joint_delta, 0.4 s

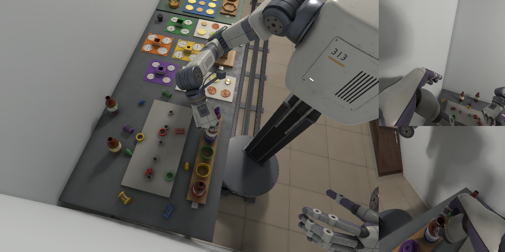R joints -17 37 8 128 76 -89 -30, 298 -223 141, -28 17 -94, 52 86 0, 8, tips 15 30 124, 15 61 126, 7 45 63, -10 42 56, -22 42 51. L joints 15 24 8 131 85 -75 24, 425 113 414, -9 -85 -52, -85 34 -41, 96, tips 15 11 123, 21 -104 125, 4 -104 125, -13 -105 122, -28 -103 103. Torso joints 852. Base. Camera 662 -72 860, -37 -27 -89, -67 74 5

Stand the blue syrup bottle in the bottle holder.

R493494491484488514480492t502514496i502487496m500500500r500500501l501500500 Lt500500500i500500500m500500500l500500500 B500500500
